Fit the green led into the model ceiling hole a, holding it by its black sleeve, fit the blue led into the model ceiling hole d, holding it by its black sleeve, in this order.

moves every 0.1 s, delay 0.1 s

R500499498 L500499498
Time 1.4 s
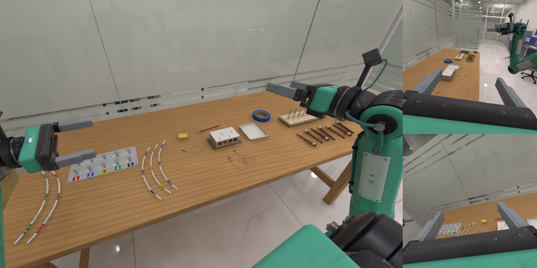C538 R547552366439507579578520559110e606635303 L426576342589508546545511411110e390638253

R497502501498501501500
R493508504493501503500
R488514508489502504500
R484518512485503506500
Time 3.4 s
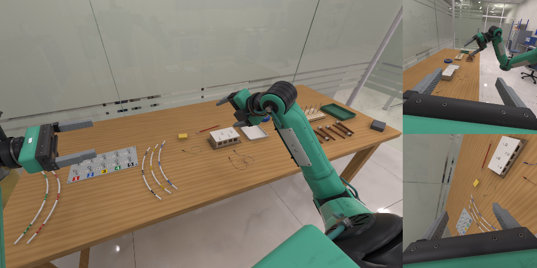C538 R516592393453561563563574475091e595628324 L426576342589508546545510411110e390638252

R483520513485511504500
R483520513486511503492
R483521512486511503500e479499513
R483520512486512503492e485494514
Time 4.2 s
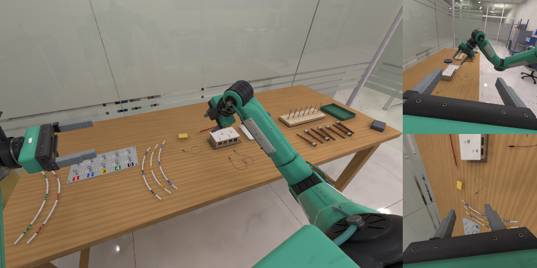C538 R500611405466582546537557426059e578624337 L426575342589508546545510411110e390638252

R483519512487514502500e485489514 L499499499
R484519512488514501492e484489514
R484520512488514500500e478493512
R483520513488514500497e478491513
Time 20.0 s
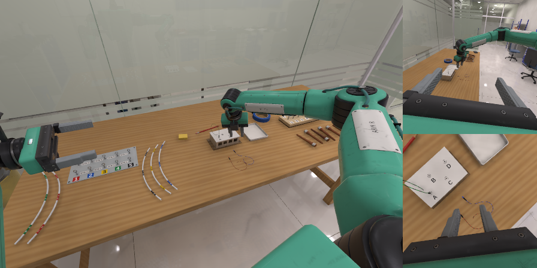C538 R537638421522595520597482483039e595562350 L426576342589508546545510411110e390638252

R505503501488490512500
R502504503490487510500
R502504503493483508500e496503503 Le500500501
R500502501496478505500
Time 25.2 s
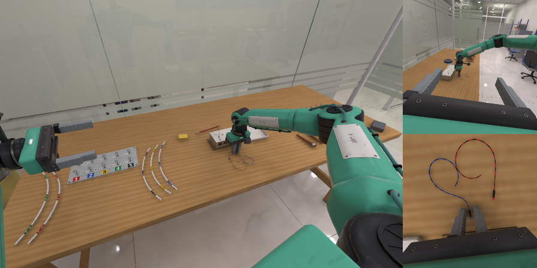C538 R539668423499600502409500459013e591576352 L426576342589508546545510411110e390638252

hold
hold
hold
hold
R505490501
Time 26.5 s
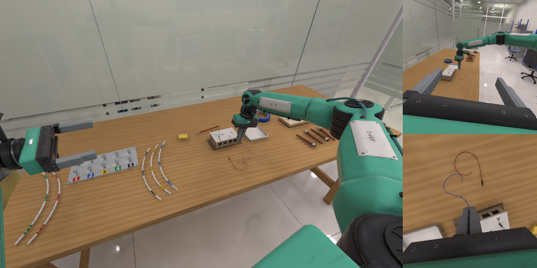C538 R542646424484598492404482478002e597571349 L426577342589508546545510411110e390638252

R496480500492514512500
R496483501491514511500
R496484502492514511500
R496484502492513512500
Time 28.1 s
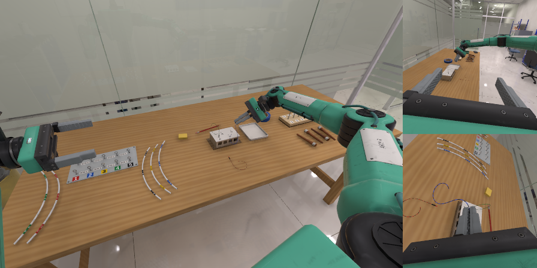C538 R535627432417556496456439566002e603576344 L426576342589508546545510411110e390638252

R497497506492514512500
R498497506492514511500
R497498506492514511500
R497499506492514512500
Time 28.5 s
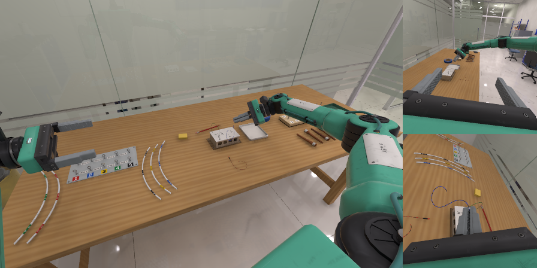C538 R534627435409542508481443580002e606579342 L426576342589508546545510411110e390638252

R497501506492514512500
R498501506492514511500
R497501506492514511500
R497501506492514512500
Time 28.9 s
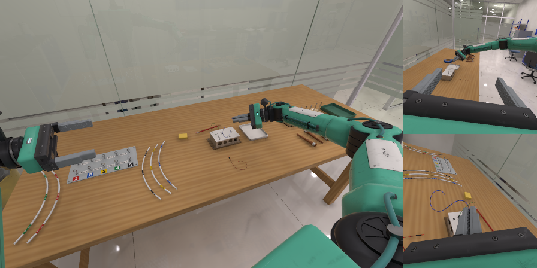C538 R533628438407528523507452587002e608582339 L426576342589508545545510411110e390638252

R498502506492514512500
R499502506492514511500
R498503506492513511500e501506497
R499506506492513512500
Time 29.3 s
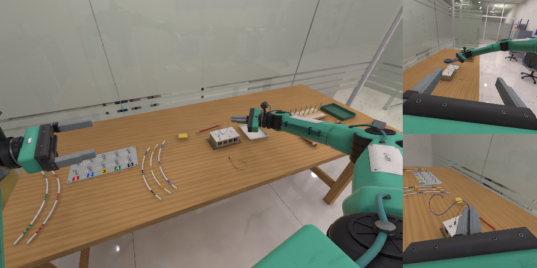C538 R532629441409517537529463588002e610585337 L426576342589508545545510411110e390638252

R499510505492514512500
R500515504492514511500
R500518504492514511500
R500521504492514512500
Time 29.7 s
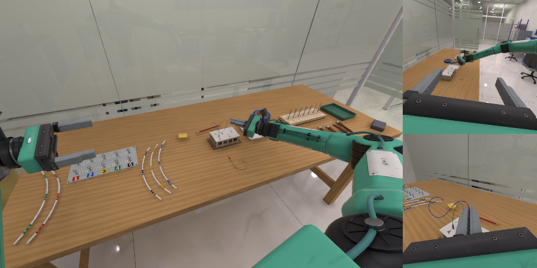C538 R532635444416508553551480584002e611589335 L426576342589508546545510411110e390638252

R500521503492514511500
R500517502493511509500
R501512501495508506500
R501506500498505503500
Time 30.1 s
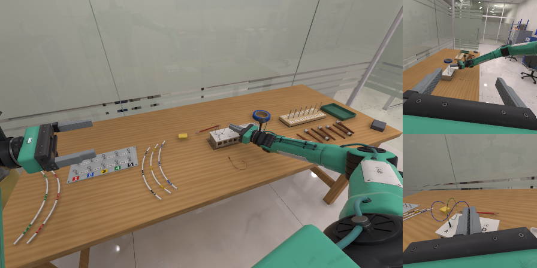C538 R533644445426502567567499574002e609599333 L426576342589508545545510411110e390638252

hold
hold
hold
hold
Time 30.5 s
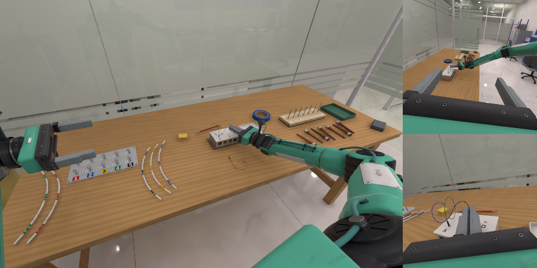C538 R533645445427502569569500573002e609600332 L426576342589508546545510411110e390638252

R499498499
R498497499
hold
hold
hold
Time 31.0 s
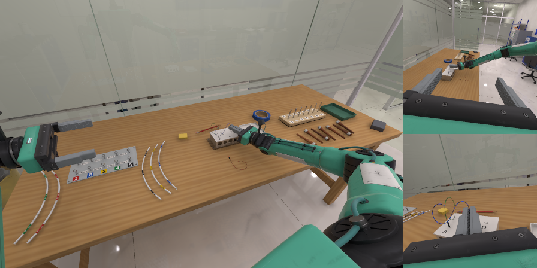C538 R532644446427502569569500573002e609600332 L426576342589508546545510411110e390638252

R501501502
R502503506
R503505510
R503505513500500501500
R503507513
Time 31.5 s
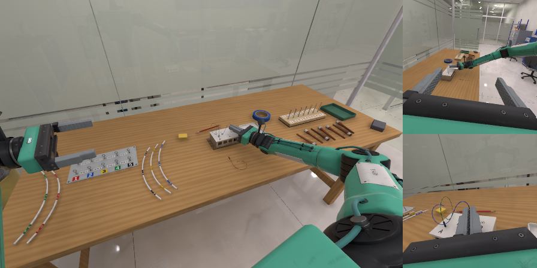C538 R533646448427502569569500573002e607601334 L426576342589508546545510411110e390638252

R503506512
R503507507
R501505503
R500503500
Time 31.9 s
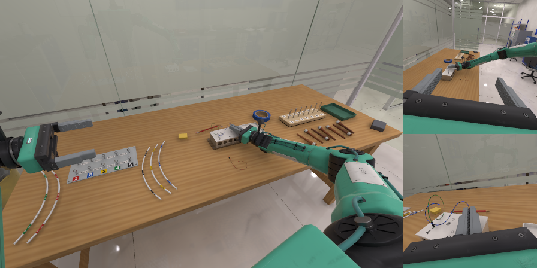C538 R535649453427502568568500573002e601603337 L426576342589508546545510411110e390638252

hold
hold
hold
R500499498
hold
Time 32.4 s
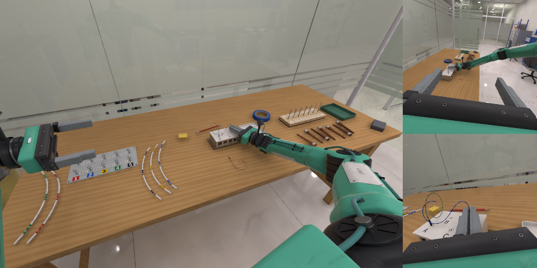C538 R535651454427502569569500573002e600604337 L426576342589508546545510411110e390638252

R500500498
R500500498
R500501499
R500502499
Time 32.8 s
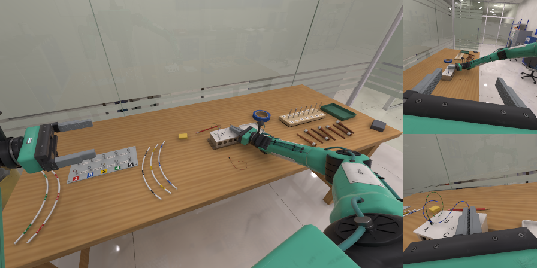C538 R535651454427501568568500573002e600605337 L426576342589508546545510411110e390638252

R500503499
R500504499
R500504499
R500503499
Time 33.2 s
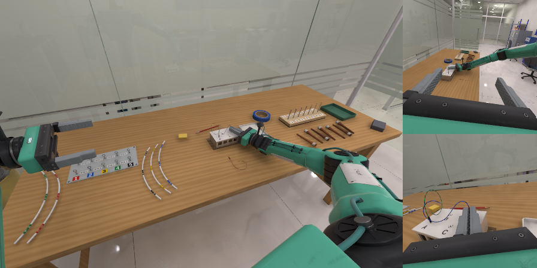C538 R535653454427501568568500573002e599605338 L426576342589508546545510411110e390638252

R500504499
hold
hold
R500502500
R500501500499500498517
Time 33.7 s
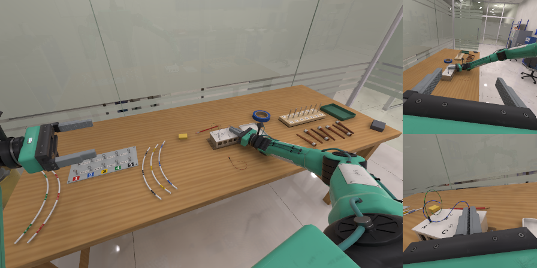C538 R535653454427500568568500573002e598606338 L426576342589508546545510411110e390638253

hold
hold
R500498498
R501497497
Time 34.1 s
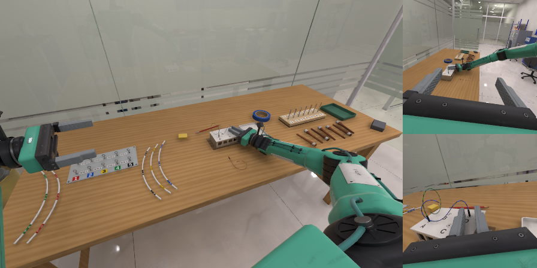C538 R535653454427502568568500573019e599606338 L426576342589508546545510411110e390637252

R506494492
R512491486e516490493
R519486479e525484489
R523482476500500500520
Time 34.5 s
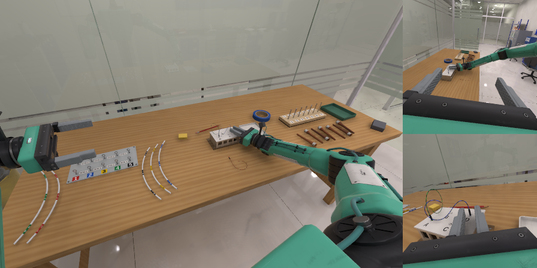C538 R537652451427502569569500573019e603603336 L426576342589508546545510411110e390638252

R525479475
R524478476
R522476477
R520475478
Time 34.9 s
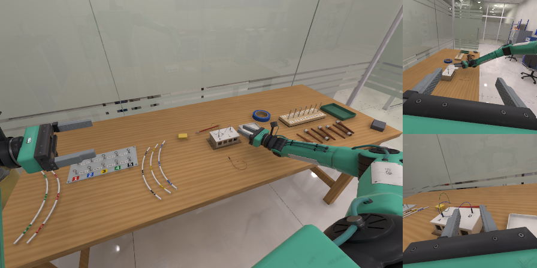C538 R548644442428502569569500572039e616594328 L426575342589508546545510411110e390638252

R517478482
R512484486
R506491492
hold
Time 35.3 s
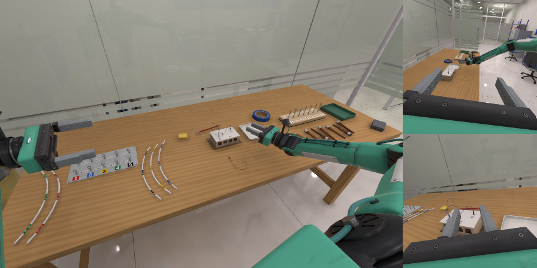C538 R555636435428502569569500572039e624584323 L426575342589508545545510411110e390637252

hold
hold
hold
hold
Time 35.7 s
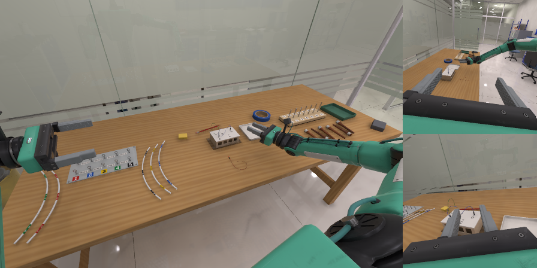C538 R556635434427502569569500573039e624583322 L426575342589508545545510411110e390637252

hold
hold
hold
hold
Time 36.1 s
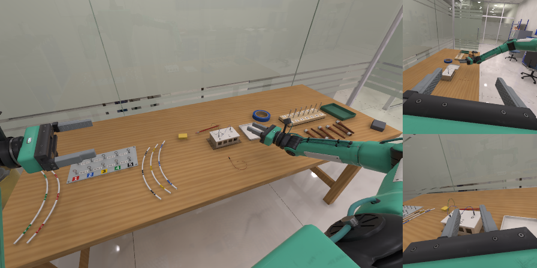C538 R556635434427502569569500573039e624583322 L426575342589508546545510411110e390637252

done
